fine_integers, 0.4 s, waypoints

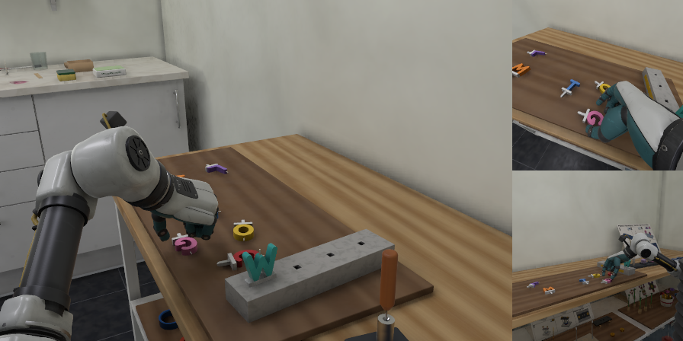R 406 -303 47, 40 25 -88, 54 -84 1, 30, tips 15 15 124, 15 78 125, 7 43 74, -10 41 65, -21 39 59. Base. Camera -251 -514 399, 93 13 -35, 13 -99 -3
40580,-30348,4739,-28096,-8293,-6995,3026,1537,1527,12419,1486,7772,12544,657,4333,7384,-980,4076,6543,-2140,3852,5917,0,0,0

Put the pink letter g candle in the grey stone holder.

40435,-30351,2707,-28148,-8305,-6944,3034,1542,1439,12422,1488,7849,12542,658,4334,7394,-981,4079,6526,-2124,3852,5919,64,21,9
